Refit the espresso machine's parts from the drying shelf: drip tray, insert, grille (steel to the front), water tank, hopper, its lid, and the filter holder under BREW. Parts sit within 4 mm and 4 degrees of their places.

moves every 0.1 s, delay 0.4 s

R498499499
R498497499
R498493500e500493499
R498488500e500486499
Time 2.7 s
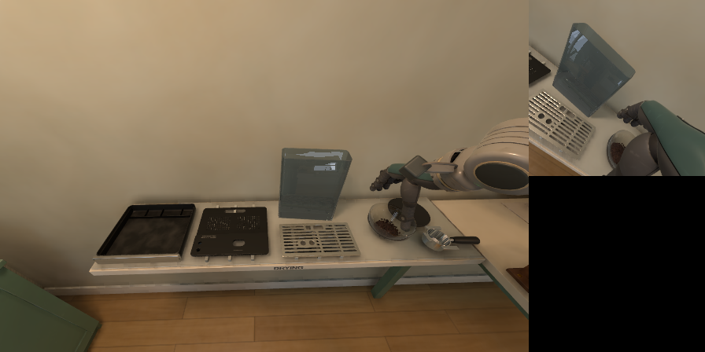C539 R569581326499600500493500600096t515488623i521606624m504606625r487607622l472604602e623540237 E496539

R498482500e500480498
R498477499e500479499
R498472499e500478499
R498473500e500478500
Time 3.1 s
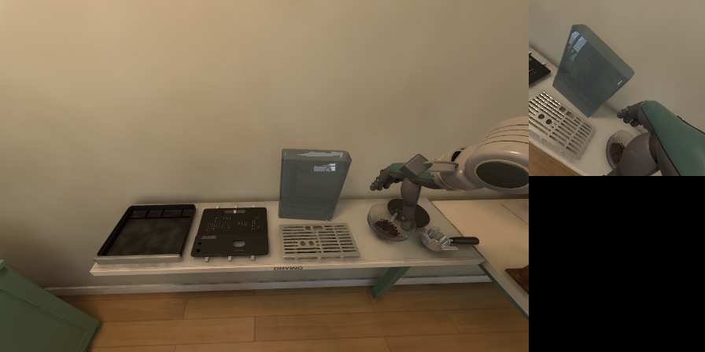C539 R569580326499600500493500600096t515488623i521606624m504606625r487607622l472604602e623541237 E496539

R499477500e500478499
R499479500e500478498
R498478499e500478499
R498478499e500477499
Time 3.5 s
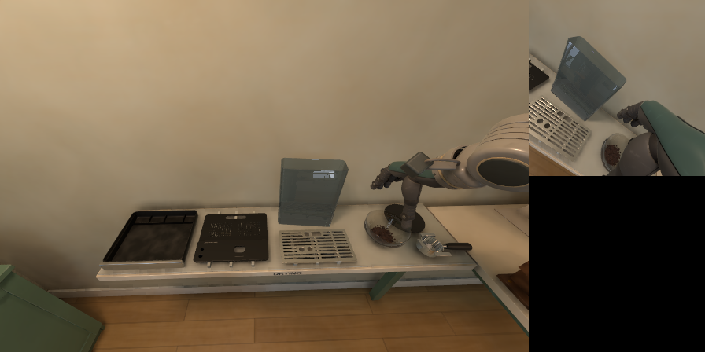C539 R569579326499600500493500600096t515488623i521606624m504606625r487607622l472604602e623541237 E496539

R498478500e500476499
R498476500e500476499
R498476500e500476498
R498478499e500477498
